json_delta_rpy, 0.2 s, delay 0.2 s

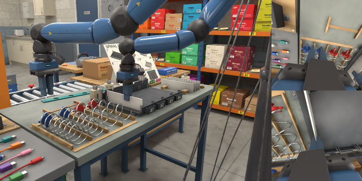R 425 191 913, -1 0 -100, 1 -100 0, 3. L 590 482 971, 0 0 -100, 1 -100 0, 17. Base. Camera -222 920 1219, 61 -74 -27, -77 -64 1

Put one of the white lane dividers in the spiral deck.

{"right": {"grip": 0.23}}
